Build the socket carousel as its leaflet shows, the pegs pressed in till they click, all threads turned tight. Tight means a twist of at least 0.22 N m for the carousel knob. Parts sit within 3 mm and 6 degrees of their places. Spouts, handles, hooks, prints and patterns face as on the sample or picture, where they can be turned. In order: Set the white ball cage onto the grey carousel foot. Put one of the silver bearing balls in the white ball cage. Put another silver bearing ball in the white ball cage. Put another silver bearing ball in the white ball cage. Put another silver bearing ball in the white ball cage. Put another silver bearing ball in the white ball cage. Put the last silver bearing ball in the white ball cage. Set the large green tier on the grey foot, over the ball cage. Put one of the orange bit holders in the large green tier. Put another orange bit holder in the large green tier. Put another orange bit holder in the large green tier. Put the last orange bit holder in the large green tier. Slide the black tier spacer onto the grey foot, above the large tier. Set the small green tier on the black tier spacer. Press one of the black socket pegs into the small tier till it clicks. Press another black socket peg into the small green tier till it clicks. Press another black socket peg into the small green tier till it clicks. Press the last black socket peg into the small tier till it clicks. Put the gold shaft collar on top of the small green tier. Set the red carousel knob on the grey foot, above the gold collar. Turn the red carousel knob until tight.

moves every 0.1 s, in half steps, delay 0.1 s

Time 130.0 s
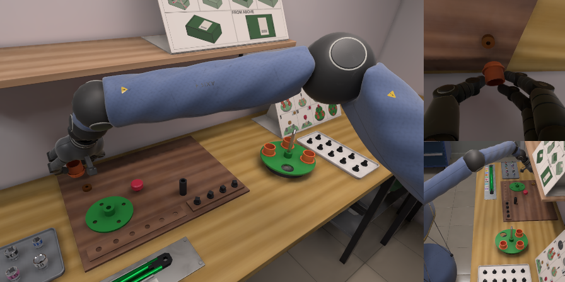C534 R411621403452576544422486439028t500473676i515527678m485518677e559531361

R606474509498500500500t500508498i500492498m500495499e593454543
R608486508t500510497i500491498m500494498e596462545
R609490510e595470543
R611494510t500511497i500489497m500493498e595474541
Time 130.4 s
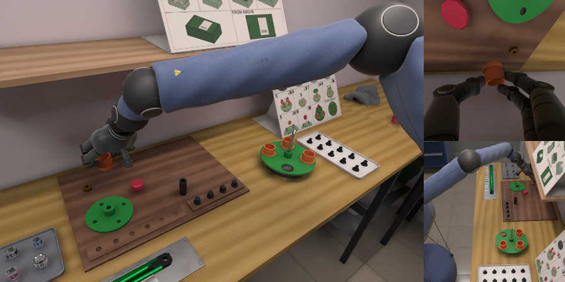C534 R434617405451576543422485439026t500474676i515528678m485515676e580521370

R610492508i500488496m500496499e596476534
R608492508e596480532
R608494508i500486496m500499500e595484528
R608494508e597484526
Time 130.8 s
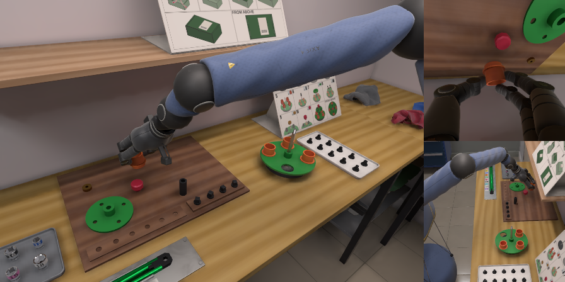C534 R457616407451576543422485439024t500474676i515528678m485513676e602516376

R606494509e597488524
R608492508e600490522
R606494509e602494517
R606492509m500500501e601496513
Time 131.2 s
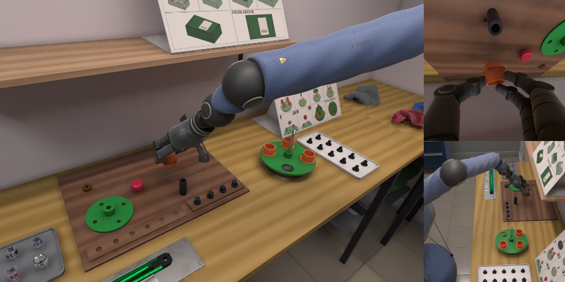C534 R480615409451576543422485439024t500474676i515528678m485513676e624513380

R606492509e603498511
R604492509e604502509
R606492509e608506506
R606494507e610510504
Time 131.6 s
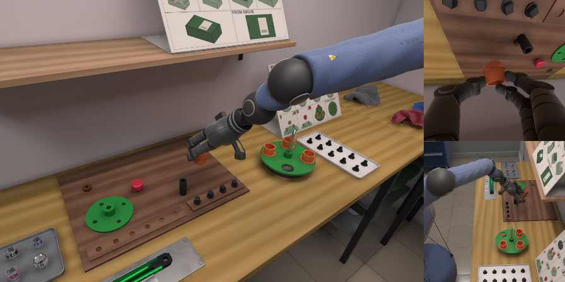C534 R503614411451576543422485439024t500474676i515528678m485513677e647512381

R606492509e611512502
R608494508e613516497
R606492509e614520493
R606492507e616526491
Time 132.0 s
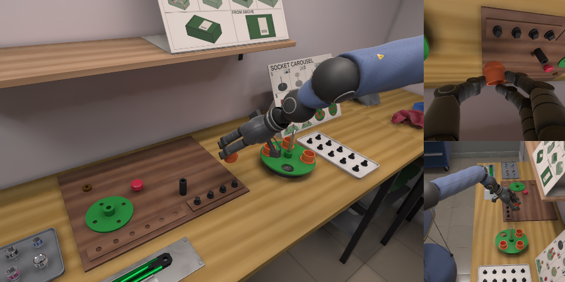C534 R526613413451576543422485439024t500474676i515528678m485513677e671515380

R604492507e615532487
R604494507e615536485
R606498509e616544481
R604506509e614552481
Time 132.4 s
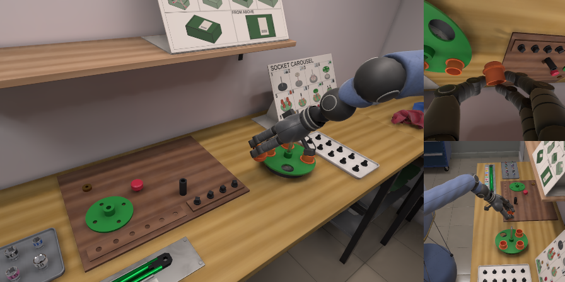C534 R549612415452576543422485439024t500474676i515528678m485513677e696522376

R602518509e612562481
R588526507m500501501e598574494
R567534502t500508498m500503501e579592513
R543530502500500498500t500509497i500486495m500502500e551580517
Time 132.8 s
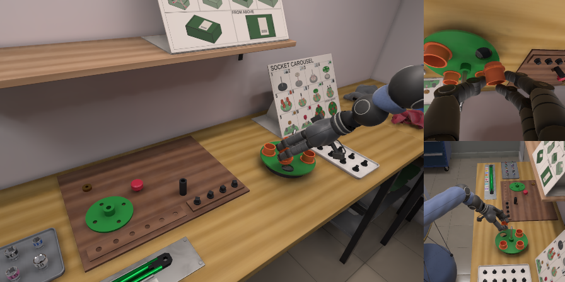C534 R568618417451576543422485439024t500474676i515528678m485513677e716538375

Rt500508498i500487496m500503501
R502500498t500506498i500488496m500503501
hold
hold
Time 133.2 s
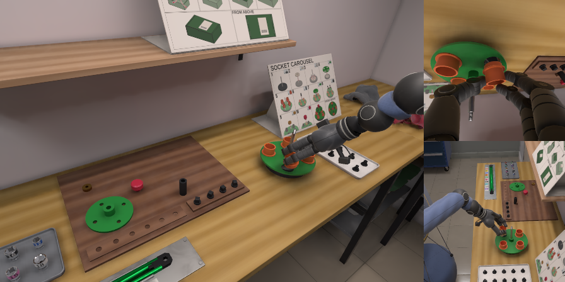C534 R571620417452577543422485439025t500473676i515528678m485515677e719542376

R502508500511500519500t500507498i500489497
R504520499519500534500
R510524499514500528500t500508498m500501501
R503522495t500509497i500488496
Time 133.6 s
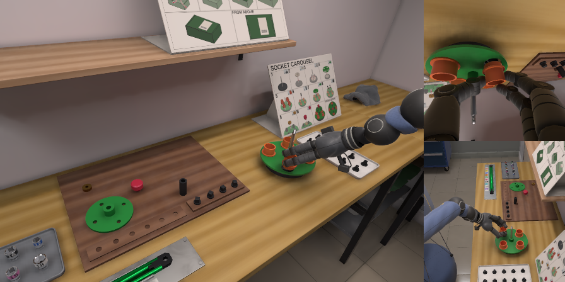C534 R572623418441564549425479438026t500473676i515528678m485515677e729556375

R495516495t500508498
R495512497t500507498i500490497m500496498
R499508496t500506498i500491498m500497498
Rt500504499i500493499m500499499
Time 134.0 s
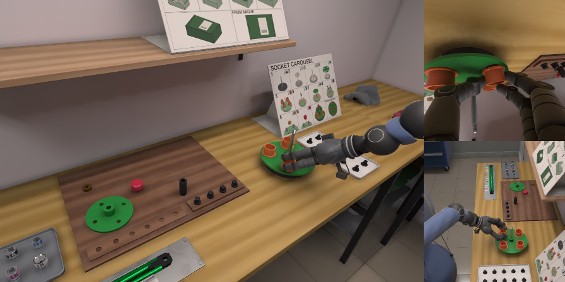C534 R571627418441564549425478437025t500473676i515528678m485514677e730558375

Ri500492498
Rt500506498i500490497
Rt500507498i500489497m500499500
hold
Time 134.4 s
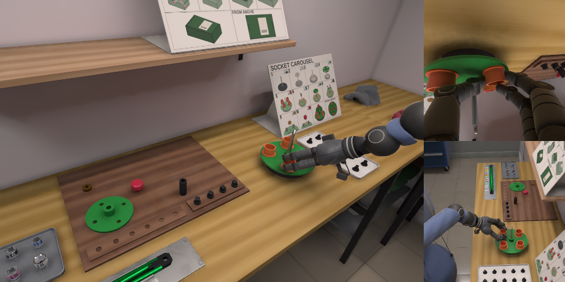C534 R571627418440563549425478437025t500473676i515528678m485514676e730558375

R498496498
hold
R497498496
Rt500504499i500492498m500501500
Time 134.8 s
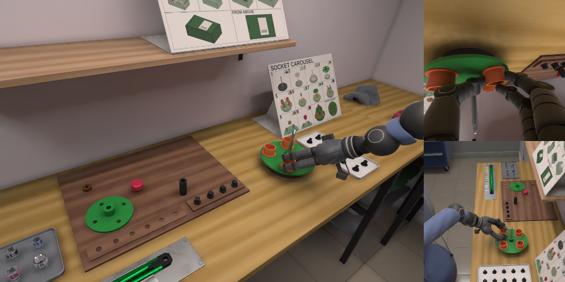C534 R571627418440563549425478437025t500473676i515528678m485513676e729558376

Rt500505499
Rt500506498i500490497m500501500
Rt500503499i500495499m500499500
R498496498500498500500t500501500i500500501m500499500
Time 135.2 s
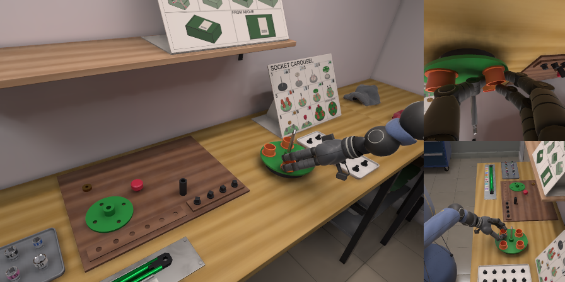C534 R571627418440563549425478437025t500473677i515528678m485513676e729558376

Rt500499500i500502500m500501500
R500496498500500500500t500497500i500503500m500503500
R499494496t500496500i500503499m500505500
Rt500492500i500507500m500514501
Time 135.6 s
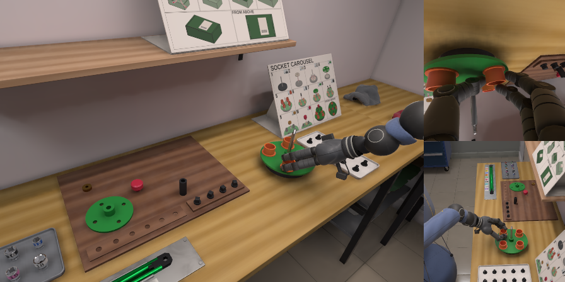C534 R571626418440563549425478437031t500470677i515531678m485515676e730558375

R500488498t500493500i500507500m500519502
R500480498i500504500m500516501e505492491
R488470498i500501500m500510501
R464464499t500499500i500499500
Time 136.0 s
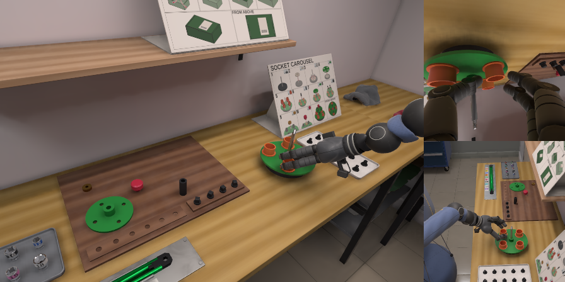C534 R570623417440563549426478437049t500463677i515537678m485533678e729555375

R439466495497498494500
R419472488492494485500m500501500e404434536
R408480477487488478500m500501500e384424535
R405484474484486474500e373420529
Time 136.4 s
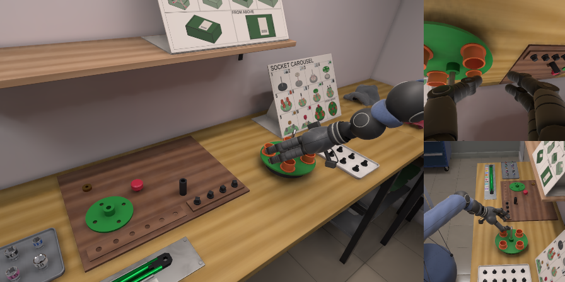C534 R554618415444571542427481435050t500463677i515536678m485535678e709541381

R407488471482486472500e366424524
R405492470481484470500e360432521
R405494470483482470500e354440513
R407494469483482470500e351444506
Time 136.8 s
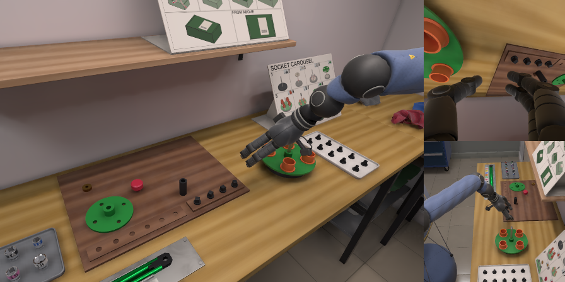C534 R534617409457586526431487429050t500463677i515536678m485535678e678525385

R410496469483484470500
R411496471485486470500
R411498473487486470500
R413496470488486471500e341472477
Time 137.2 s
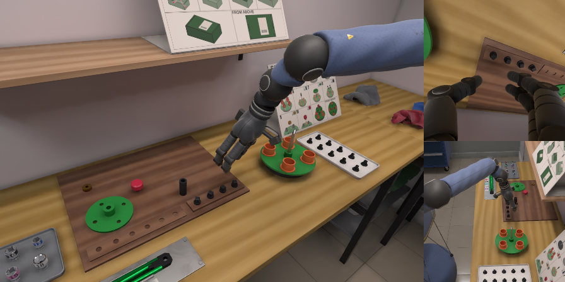C534 R516617403475596511437493422050t500463677i515536678m485535678e645516384

R413496470490486473500e341474467
R415498470490486473500e341484461
R415502472492488475500e344494458
R417506472493490479500e354502455
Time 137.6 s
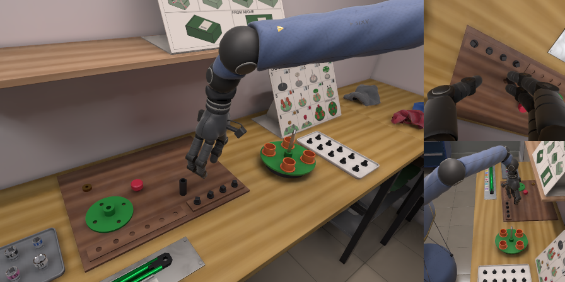C534 R498617397494600502445498417050t500463677i515536678m485535678e612511376

R429514474496494488500
R446518480499498496500
R472512488
hold
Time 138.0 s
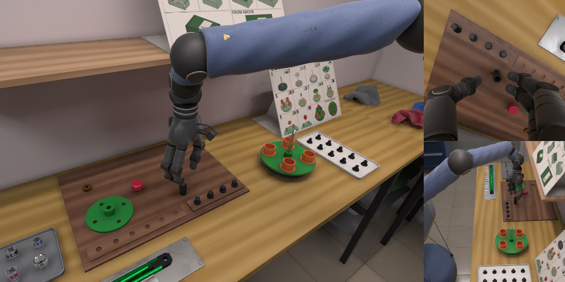C534 R486621393500600499447499415050t500463677i515536678m485535678e595513371

R498498498
hold
R498500498t500505500i500496500m500496500
R497508496i500495500m500495500
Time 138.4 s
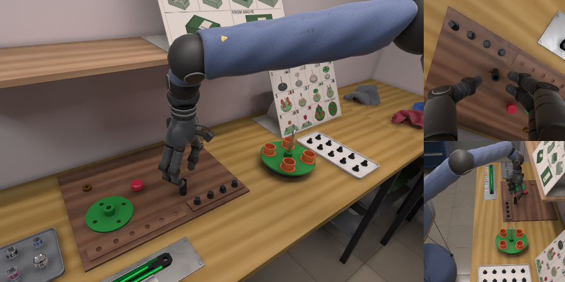C534 R486621393500600499447499415049t500464677i515535678m485535678e595514371

R497516496t500505500i500495500m500495500
R500518498t500505500i500495500m500495500
R500516498502500500500t500505500i500495500m500495500
R500514498t500505500i500495500m500495500
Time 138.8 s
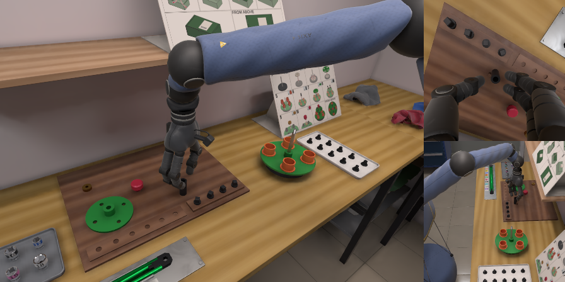C534 R486625393500600500447500415036t500471677i515529678m485528678e595516373

R499516496t500505500i500495500m500495500
R500518498t500505500i500495500m500495500
R500518498t500505500i500495500m500495500
R500512498t500505500i500495500m500495500
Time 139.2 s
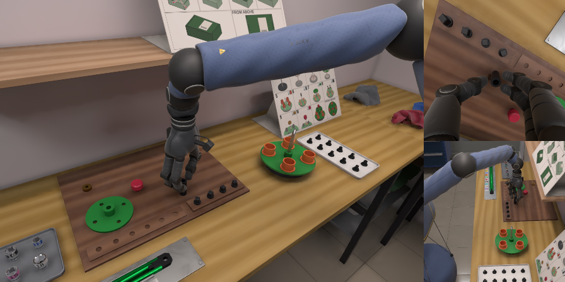C534 R486629393500600500447500415024t500477677i515523678m485523678e594518375

R499504496t500505500i500495500m500495500
R499500496t500505500i500495500m500495500
Rt500505500i500495500m500495500
Rt500505500i500495500m500495500
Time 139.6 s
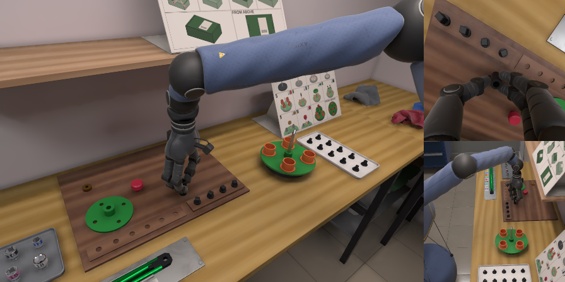C534 R486630393500600500447500415013t500482677i515517678m485518678e594518375

Rt500500499i500495500m500500499
Rt500504498i500497498m500496498
Rt500509496i500495497m500493497
Rt500512496i500494497m500492497
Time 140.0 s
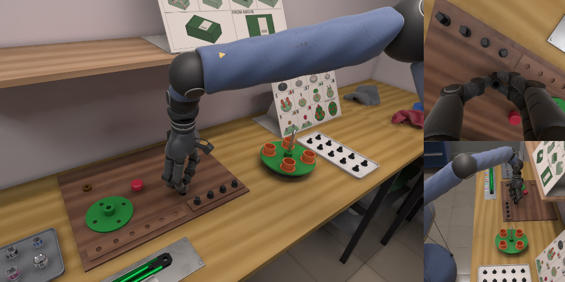C534 R486630393500600500447500415011t500483676i515516678m485517678e594518375

Rt500509497i500495498m500494498
R500494498m500493498
R500486498
R498474498
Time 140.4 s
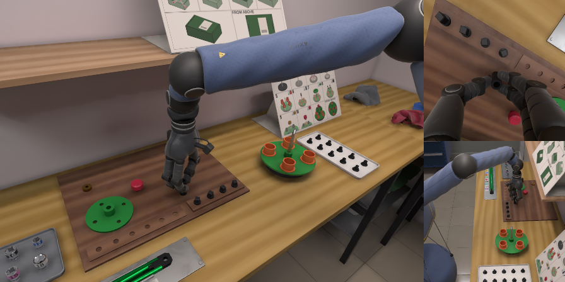C534 R486629393500600500447500415010t500484676i515516678m485517678e594518375

R498464498e498484484
R502458500e501480482
R521454507
R543452520i500494498m500492497
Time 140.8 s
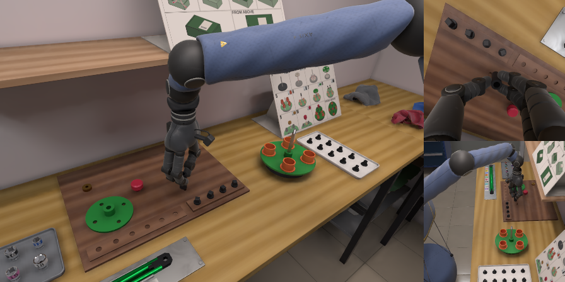C534 R487621394500600500447500415010t500484676i515516678m485517678e596513372

R569454532
R585456540t500509497
R596456545e582474506
R596460545t500510496i500493498m500491497e579474500
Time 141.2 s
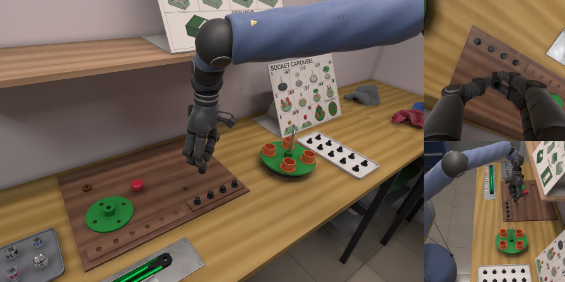C534 R505612402499600500447500415010t500484676i515516678m485517678e613508373

R596460545t500511495i500492497e577478499
R596462547e577484499
R596462545e572486497
R596462545t500510496m500490496e572486493
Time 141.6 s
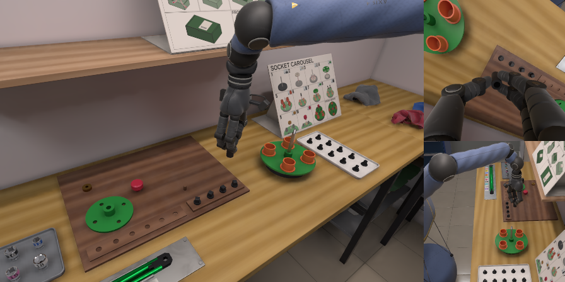C534 R525604412499600500447500415009t500485676i515516678m485517678e631503372

R596462545e568486492
R596460545e565486488
R598460546e563488487
R596462547e559490487
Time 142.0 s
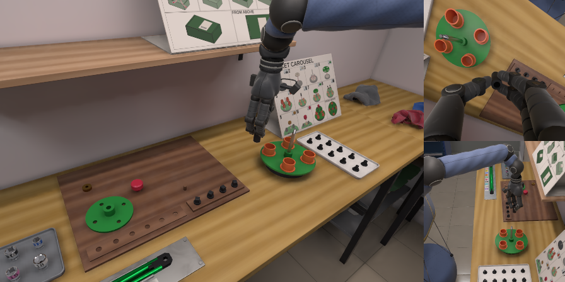C534 R546596422499600500447500415009t500485676i515515678m485517678e646500370

R596464547e557490486
R594468545e551492486
R582478538e543498492
R563490529e532502497
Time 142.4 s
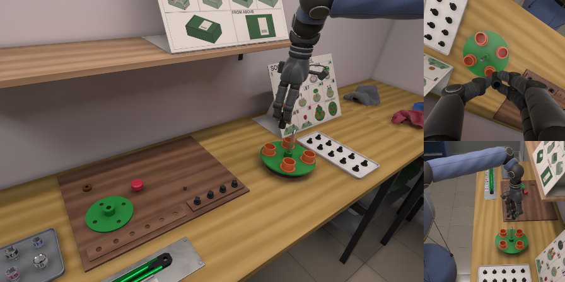C534 R566590432499600500447499415009t500485676i515515678m485517678e659499367

R535496515e516504500
Re502502502
hold
R497496496
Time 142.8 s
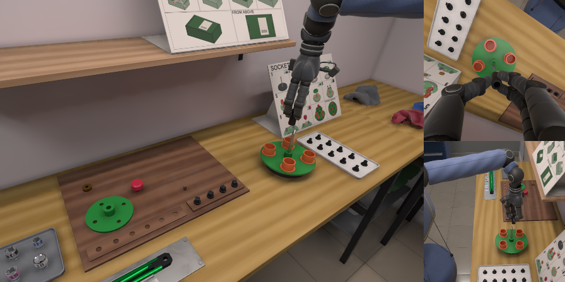C534 R571590434499600500447500415009t500485676i515515678m485517678e661499366

R502498498500500500500
R510502497501500504500
R518506495501500508500
R518506495499500508500
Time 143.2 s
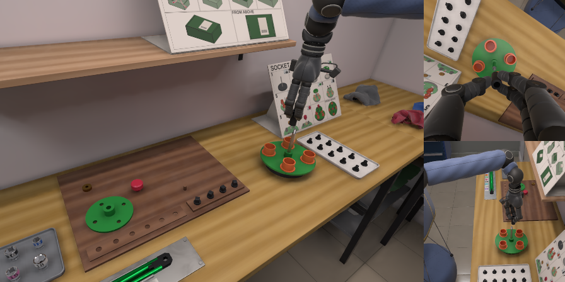C534 R573591434497600500447499415009t500485676i515515678m485517678e666500367

R513506494499500506500
R505514495
R501520496
R499524496
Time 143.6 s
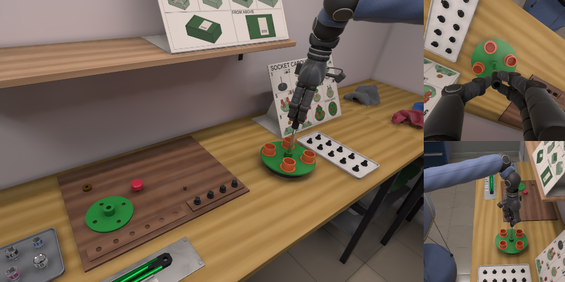C534 R575595434494600500447497415009t500485676i515515678m485517678e671503369

R500522498
R500516498
R499512496e503506506
R499506496
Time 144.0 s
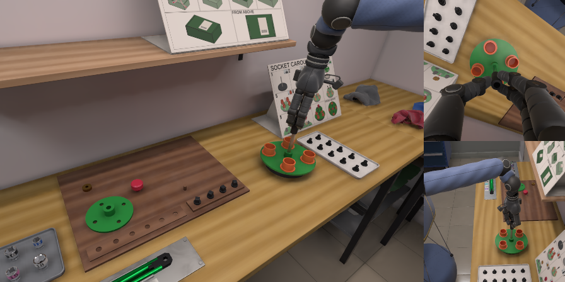C534 R575599434494600500447497415009t500485676i515515677m485516678e672505370

hold
hold
hold
R501498496
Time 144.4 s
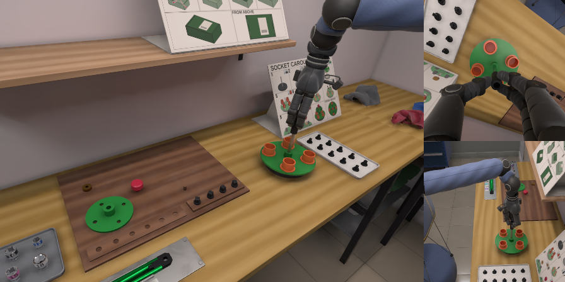C534 R575599434494600500447497415009t500484676i515515677m485516678e672504370

R501492496498500498500
hold
R500498498498500500500
R500504498
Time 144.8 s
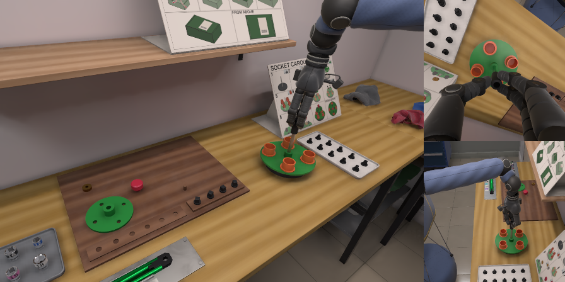C534 R575598433494600499447496415009t500484676i515515677m485516678e671504370

R500506498
hold
hold
hold
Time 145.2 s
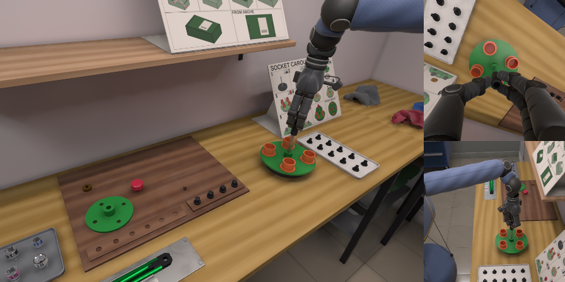C534 R575600434494600498447496415009t500484676i515515677m485516678e671505371

hold
R499516496
R499536496
R500550498
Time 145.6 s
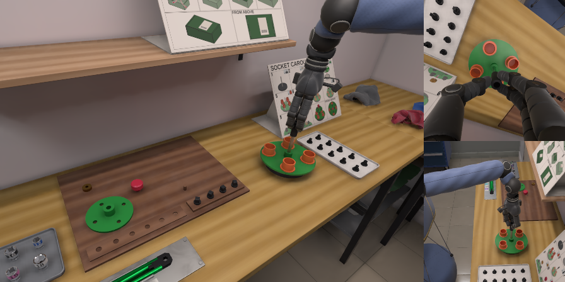C534 R575603433494600499447496415009t500484676i515515677m485516678e672507372

R500554498e505526523
R499552496
R499544494
R499532496
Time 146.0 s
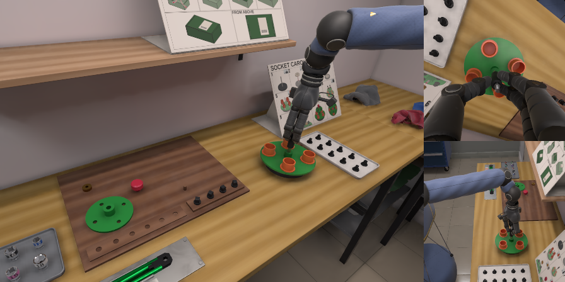C534 R575615434495600498447496415009t500484676i515515677m485516678e673511376

R500520498e507528521
R499508496
R499502496
hold
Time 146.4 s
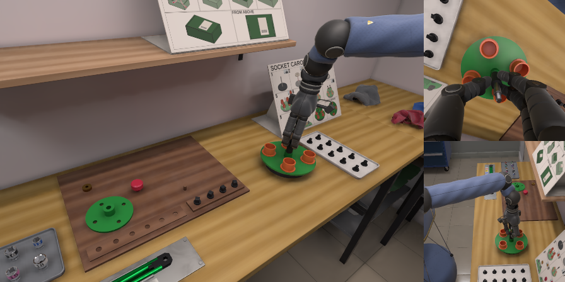C534 R575618434494600499447496415009t500484676i515515677m485516678e675514379

hold
hold
hold
Rt500505498i500497499m500495499
R500496498t500499500i500499500m500499500
